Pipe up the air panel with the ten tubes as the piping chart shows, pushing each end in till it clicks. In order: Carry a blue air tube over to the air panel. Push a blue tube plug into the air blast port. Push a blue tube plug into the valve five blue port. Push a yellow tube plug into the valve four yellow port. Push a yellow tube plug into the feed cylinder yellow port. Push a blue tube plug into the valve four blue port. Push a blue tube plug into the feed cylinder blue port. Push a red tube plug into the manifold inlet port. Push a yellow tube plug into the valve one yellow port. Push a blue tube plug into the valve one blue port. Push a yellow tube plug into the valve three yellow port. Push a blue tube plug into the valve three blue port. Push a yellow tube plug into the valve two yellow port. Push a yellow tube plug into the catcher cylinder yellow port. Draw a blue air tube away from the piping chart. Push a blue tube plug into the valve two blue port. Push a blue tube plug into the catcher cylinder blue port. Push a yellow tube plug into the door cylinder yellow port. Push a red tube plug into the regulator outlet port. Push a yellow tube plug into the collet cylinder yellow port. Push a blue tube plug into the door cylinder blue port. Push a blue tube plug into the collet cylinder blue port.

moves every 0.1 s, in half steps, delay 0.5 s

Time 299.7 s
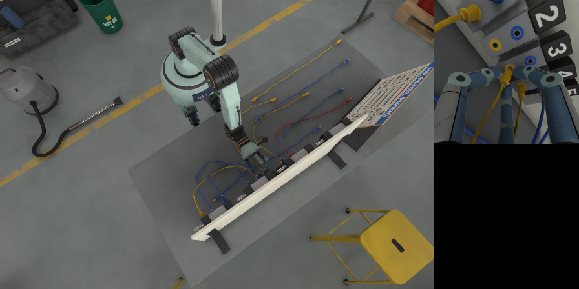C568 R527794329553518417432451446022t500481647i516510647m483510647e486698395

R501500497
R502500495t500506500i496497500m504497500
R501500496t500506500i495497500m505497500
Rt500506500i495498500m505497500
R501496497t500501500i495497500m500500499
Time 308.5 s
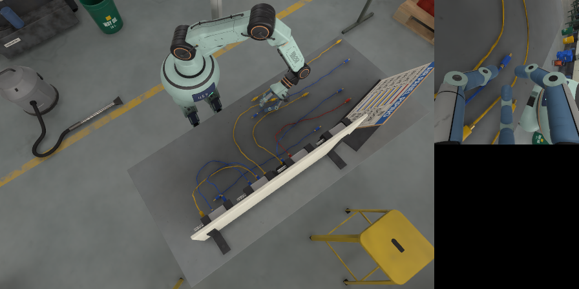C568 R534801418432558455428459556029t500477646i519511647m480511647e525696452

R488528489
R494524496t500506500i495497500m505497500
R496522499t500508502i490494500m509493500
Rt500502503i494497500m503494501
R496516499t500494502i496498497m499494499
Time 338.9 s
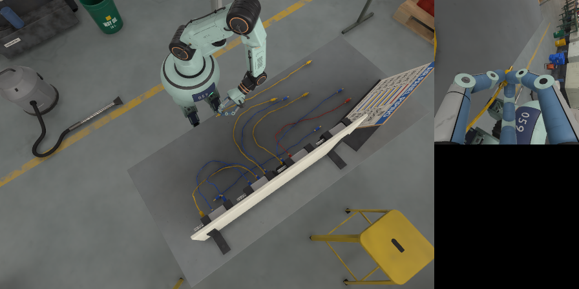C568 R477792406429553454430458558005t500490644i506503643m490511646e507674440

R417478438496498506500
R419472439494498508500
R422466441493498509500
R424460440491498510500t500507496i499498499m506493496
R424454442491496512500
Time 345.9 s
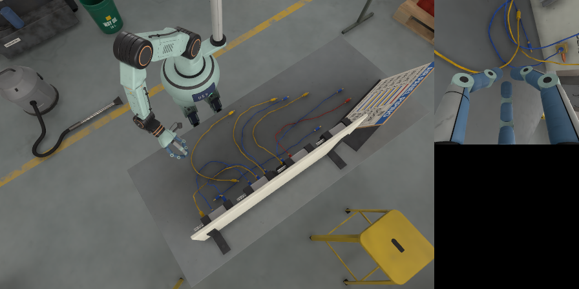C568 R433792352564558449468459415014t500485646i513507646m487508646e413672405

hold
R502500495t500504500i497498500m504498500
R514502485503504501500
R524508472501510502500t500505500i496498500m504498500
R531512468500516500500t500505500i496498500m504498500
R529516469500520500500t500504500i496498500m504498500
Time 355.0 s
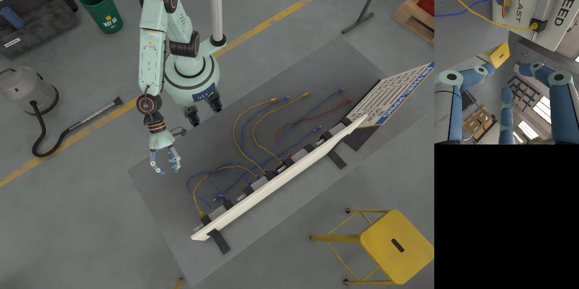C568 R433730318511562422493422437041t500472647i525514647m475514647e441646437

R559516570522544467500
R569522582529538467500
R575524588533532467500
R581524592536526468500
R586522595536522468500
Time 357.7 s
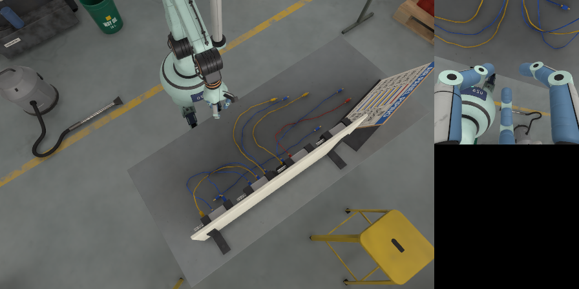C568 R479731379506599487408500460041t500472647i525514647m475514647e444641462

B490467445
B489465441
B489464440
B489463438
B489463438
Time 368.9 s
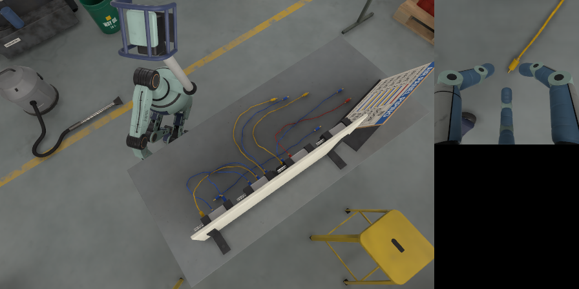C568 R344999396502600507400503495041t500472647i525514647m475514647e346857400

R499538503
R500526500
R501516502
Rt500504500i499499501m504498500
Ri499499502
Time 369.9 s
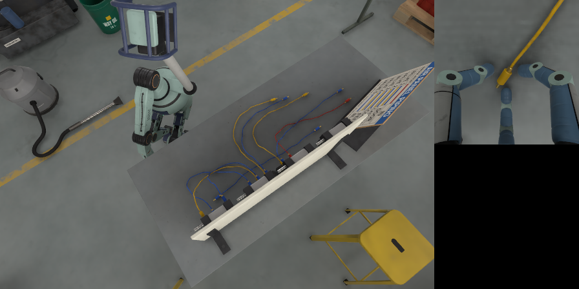C568 R339999397501600503400501495040t500471646i523513645m475514646e346874413

Rt500507497i494496498m508495497
Rt500508497i493495498m510495496
R501512504m510495497
R503508508
hold
R505506509t500502500i495496499
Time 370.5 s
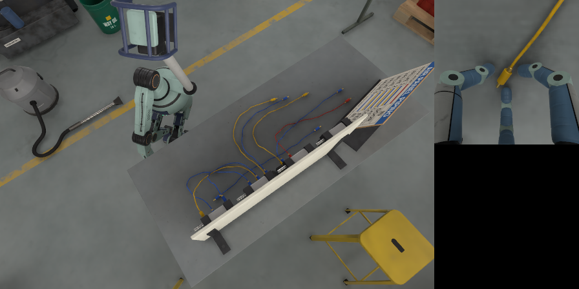C568 R339999397501600503400501495039t500472647i523514646m475514647e346874413

R505504509
R503500508i495497499m501499500
R501494504t500501500i496498500m502499500
R500488500t500501500
R500484500t500502500i498499500m502499500
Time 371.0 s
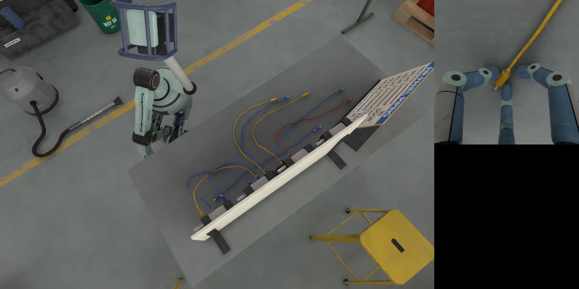C568 R338999396501600502400501495025t500480644i520512644m485509643e346874413

R500482500t500499503i502501503m498501503
R499482498t500499503i501501503m499501503
R500482500t500501502m500500503
R500486500t500504500i497498501m503498501
Rt500505500i496498500m504497500
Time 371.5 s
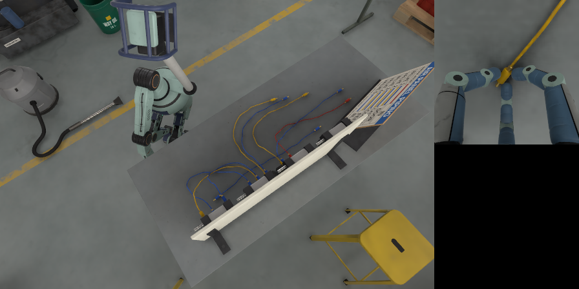C568 R339999397501600503400501495017t500482644i514508643m486508643e346873412

Rt500505500i496497500m505497500
Rt500505500i496497500m505497500
Rt500505500i496497500m505497500
Rt500505500i496498500m505497500
Ri496498500m504498500
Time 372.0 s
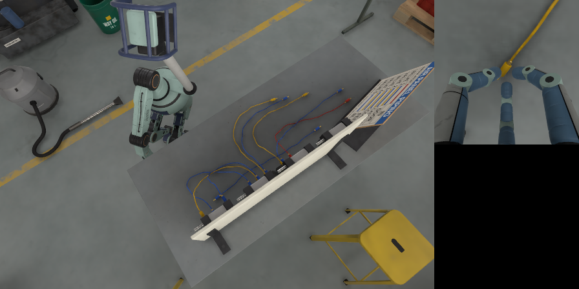C568 R339999397501600504400501495017t500483647i515509647m486508647e344868408

Rt500493503i506504503m494504503
Rt500470508i521512507m476514507
Rt500445505i549528504m451528504
Rt500446499i552530498m449529499
Rt500459493m463521495
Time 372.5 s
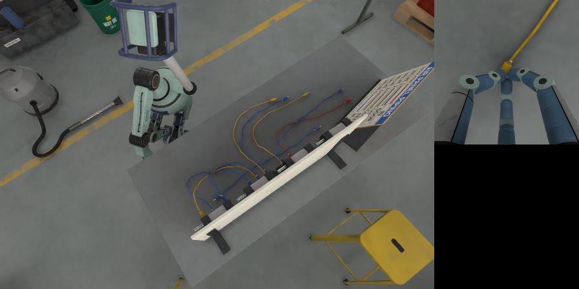C568 R339999397501600504400501495002t500491647i509505647m493504647e344868408

Rt500477494i523514493m476514493
Rt500487496m487508495
hold
Rt500496498
Rt500505499i496497499m504498499
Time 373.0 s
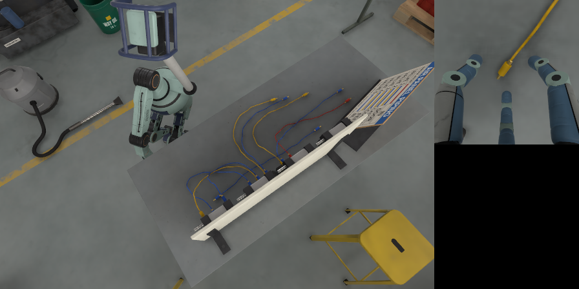C568 R339999397501600504400501495095t500442654i548527654m453527654e344868408

Rt500513500i490494500m510494500
Rt500513500
Rt500510500i491495500m509495500
Rt500506499i491495499m508495499
Rt500505500i497498500
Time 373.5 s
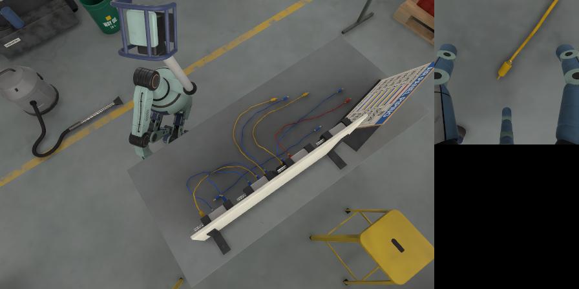C568 R339999397501600504400501495142t500418647i570541647m430541647e344868408

Rt500505500i496498500
Rt500497500i497498500m502499500
Rt500501501i490494501m507496501
Rt500499500i499500500m501499500
Rt500505500i496498500m506496500
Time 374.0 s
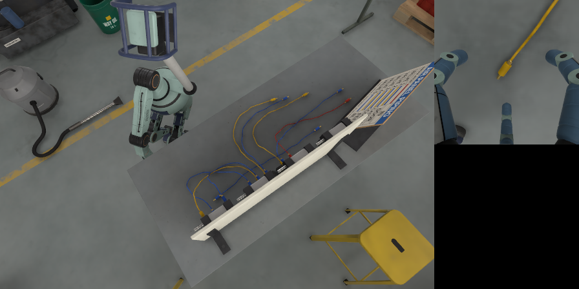C568 R339999397501600504400501495116t500434647i557533647m443533647e344868408

Rt500505499i497498499m503498499
Rt500512500i491494500m510495500
Rt500511500i490494500m510494499
Rt500510500i490494497m510494497
Rt500507500i496498500m504497500
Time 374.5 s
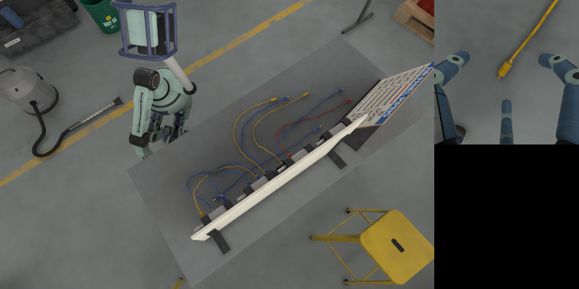C568 R339999397501600504400501495103t500436647i549529647m450529647e344868408

Rt500506500i496498497m503498498
hold
Rt500505497
Rt500503499i497498499m503499499
Rt500506500i493496498m508496498
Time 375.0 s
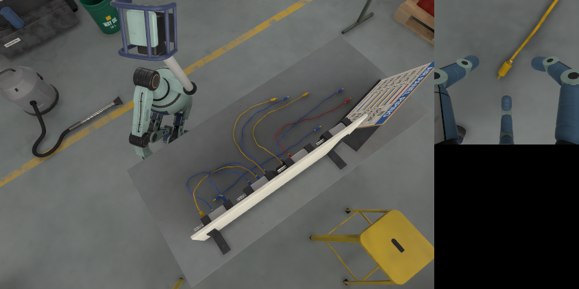C568 R339999397501600504400501495078t500449647i540523646m461522646e344868408

Rt500505495i491495489m509495489
Rt500509491i492495490m508495490
Rt500508488i494496492m506497492
Rt500509492i493496498m507496498
Ri495497499m505497499
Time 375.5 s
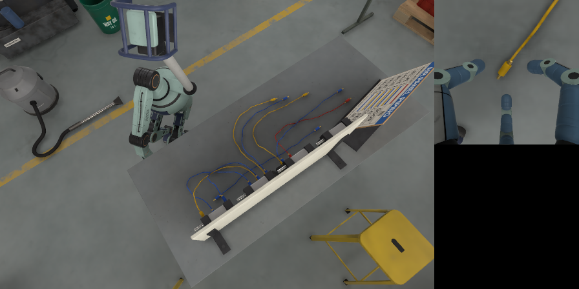C568 R339999397501600504400501495066t500458645i535520643m465520643e344868408

Rt500504499i496498500m505497500
Rt500505500i498499500
Rt500497500i497498499m503498499
Rt500501498i494497497m505497497
Rt500502499i499499499m501499499
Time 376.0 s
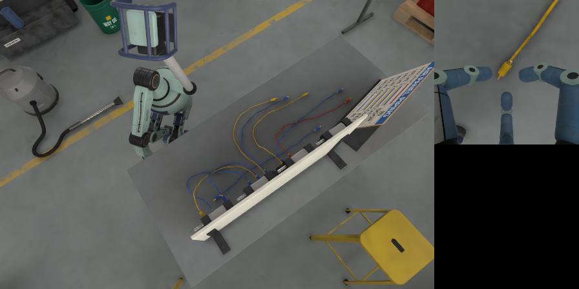C568 R339999397501600504400501495038t500471634i522513633m478513633e344868408

Rt500506498i498499498m503499498
Rt500504501i503502502m497502502
hold
hold
R503508501498504501500t500496500i505503500m495503500
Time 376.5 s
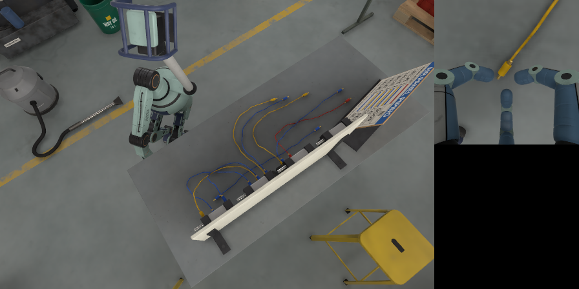C568 R339999397501600504400501495027t500473632i517510631m483510631e344868408

R503518501496506501500i504502500
R503526501496506501500t500496500
R501528502
R500524500
R500520500
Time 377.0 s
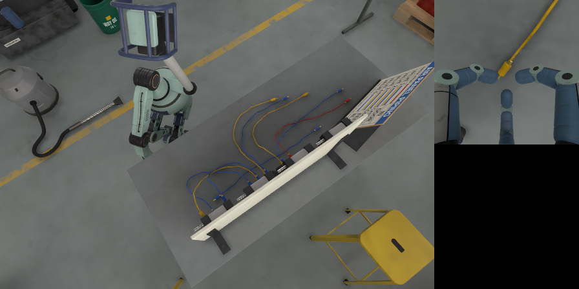C568 R339999397501600503400501495028t500478633i519511633m481511633e344868408

R500516500
R501512502
R500510500
R500508500
hold
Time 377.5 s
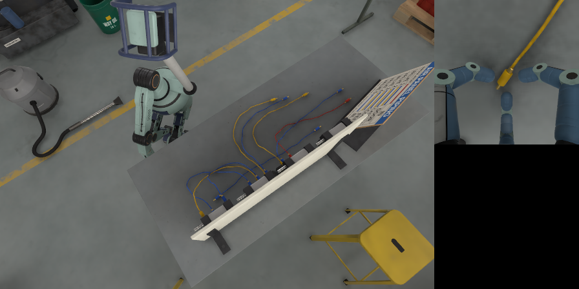C568 R339999397500600502400501499037t500473633i523513633m477513632e346875413

hold
Rt500505500i497498501m504498500
hold
Ri497498501
Rt500503501i496498501m504498501
Ri496498501m504498501
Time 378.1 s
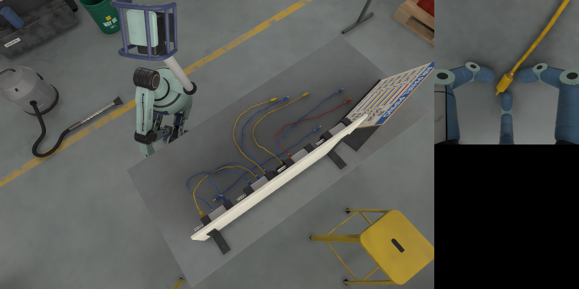C568 R339999397500600501400501499037t500473632i522513632m477513632e348878417

Rt500503500m504497500
Rt500503500i496497500m504497500
Rt500504500i496497500m504497500
Rm504498500
Rt500501500i496498500m504497500
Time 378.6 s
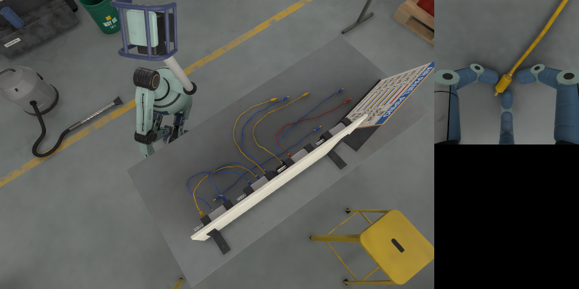C568 R339999397500600501400500499027t500479632i519511632m482511632e348878417

Rt500498500i496498500m499500500
Rt500500499i499500500m500499500
Rt500503499i498499498m503498498
Rt500504499i498498498m504498498
Ri497498498
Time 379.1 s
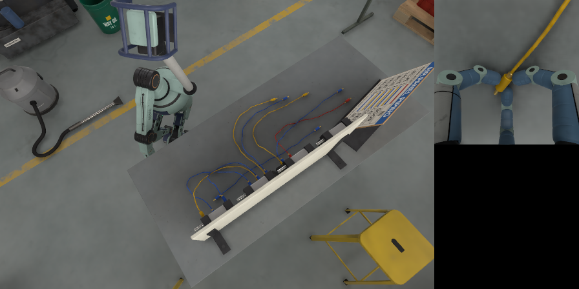C568 R339999397500600501400500499018t500482632i515508632m486508633e348878417

hold
Ri498497499m501498499
R501502502
hold
hold
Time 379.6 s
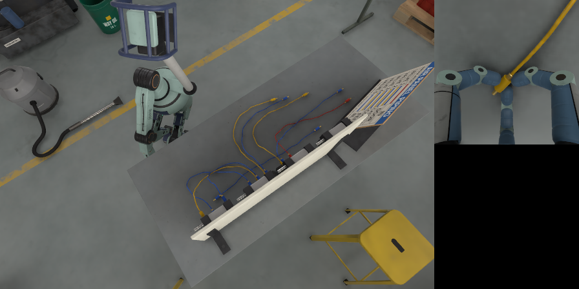C568 R339999397500600501400500499014t500483632i513508631m489507631e348878417

hold
hold
hold
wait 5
Ri498496499
hold
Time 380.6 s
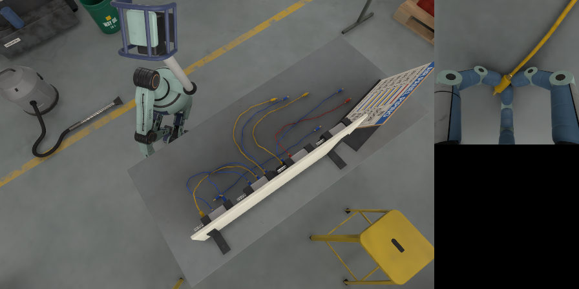C568 R339999397500600501400500499013t500483632i512508631m489507631e348879417

hold
R501498502
R501492502
R500488500t500503498i499497498m499498500
R500484500i500498499m499499501
R500482500
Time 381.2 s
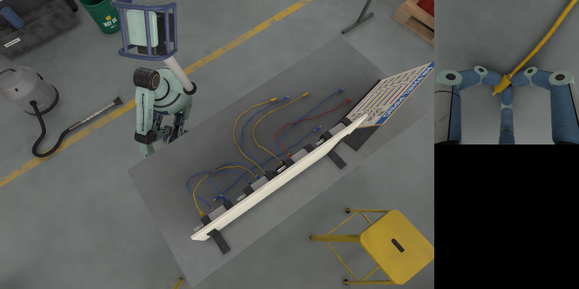C568 R339999397500600501400500499013t500483632i512508631m489507631e348878417

R500482500
R500482500m499498500
R497476497502500499500
R492464484504500499500
R486450473506496498500
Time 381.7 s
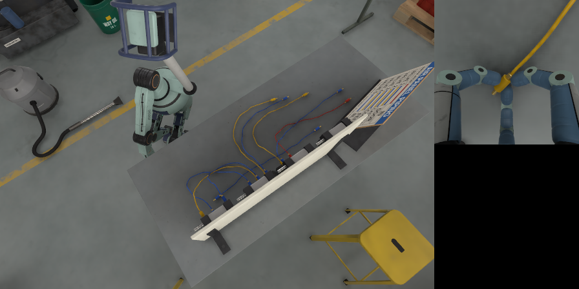C568 R340999397500600501400500499014t500483632i513507632m489507632e347875414

R480432462508494497500
R476416455507490495500i499498499m500498499
R471408455507484495500t500504498i499497499m501498499
R471406455507478495500i498497498
R470404456505472496500
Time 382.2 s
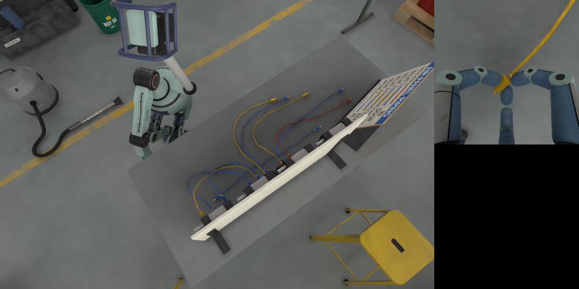C568 R338999395501600503400501498014t500483632i513507632m488507632e345868408

R470404457502468495500
R472404461501464496500
R474408469501464496500
R476410474501464496500
R479408476499462496500
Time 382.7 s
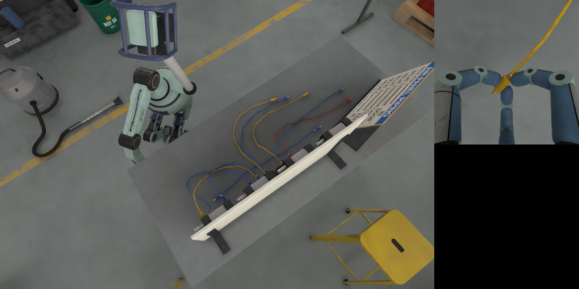C568 R332991384503600508401505484014t500483632i513507631m489507632e339847397

R482408479497462497500
R484410484497462499500
R487414488497462499500
R490416489497464499500
R490416491497464499500
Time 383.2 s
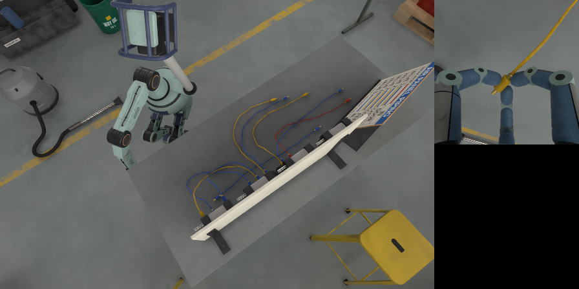C568 R325965375504600509413508452014t500483632i513507631m489507632e334822391

R491416493496464499500
R491418493496462499500
R494422494496464499500
R494424496496464501500
R494424496494462502500
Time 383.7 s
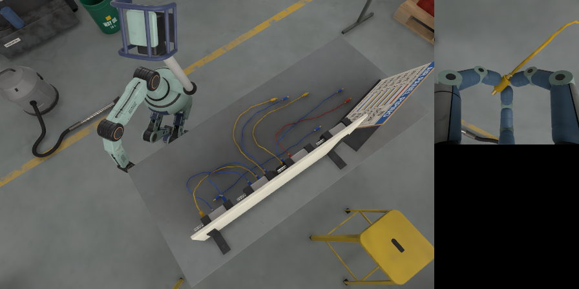C568 R321941371503600506435506424014t500483632i513507631m489507632e333799392

R496426495494464502500
R496426495494464502500i499497499m500498500
R499430496495464504500t500503498i500498500m499498500
R499430496495462504500
R499430496495464504500
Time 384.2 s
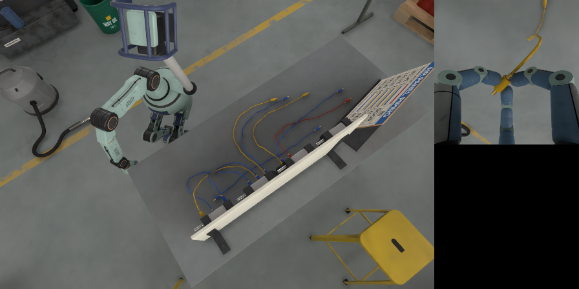C568 R319919370501600501465502406014t500483632i513507631m489507632e334778396

R499430496494464506500i499497499m500498500
R499428496494464506500i499498499m499499500
R499430496494464506500
R499430498494464506500
R499428498494464508500
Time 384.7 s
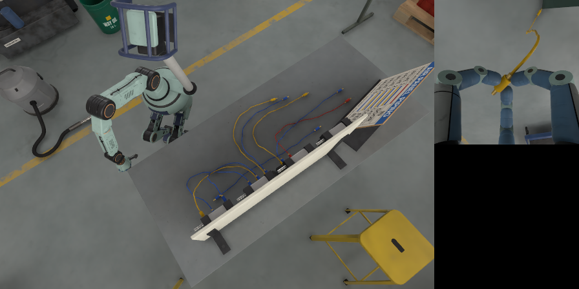C568 R318899369498600495500495400014t500483632i513507632m488507632e338761404

R499424498495464510500
R499422498493464511500
R499422498493466511500
R500418500493466511500
R500416500493466511500i498499499m502497499
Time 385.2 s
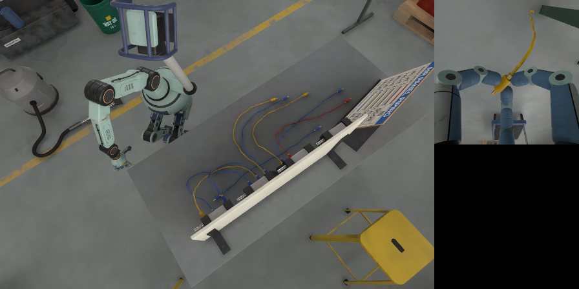C568 R318880368495599487534490406014t500483632i513508632m488507632e343746414

R500414500494466513500
R500410500493468515500
R500408500493468515500t500502500
R501408502493468515500
R498414501495470515500
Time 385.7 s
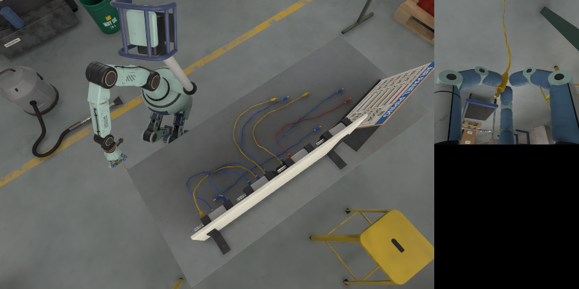C568 R318858367490597478564489424013t500484631i512506631m487507632e349732428

R498426501496474514500
R500446500495482510500
R500474500498492505500
hold
hold
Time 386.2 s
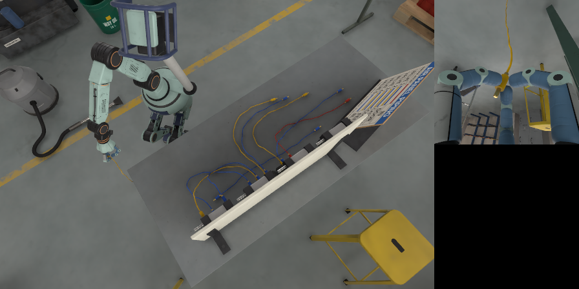C568 R318833367485593467585496448012t500484632i511506631m488507633e358722446

hold
hold
hold
hold
Rm503498498
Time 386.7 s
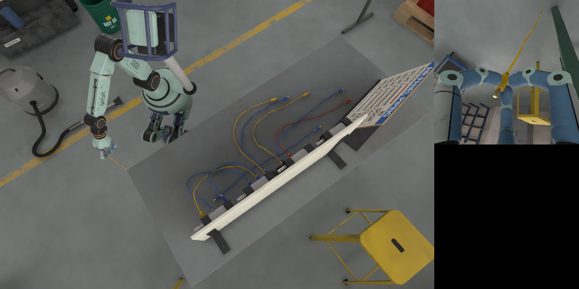C568 R318824367483591464591500458012t500484632i511506631m488507633e362719454

hold
Rt500503499i499500500m503497498
hold
hold
Ri499499500m503496498
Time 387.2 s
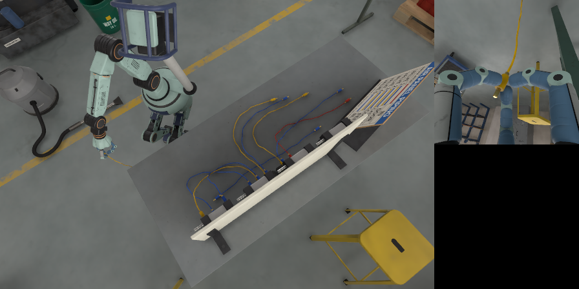C568 R318824367483592464590500457012t500484632i511506631m488507633e362719454

hold
Rm503496497
Rt500503498
R500498500i499500499
R500494500m503496497
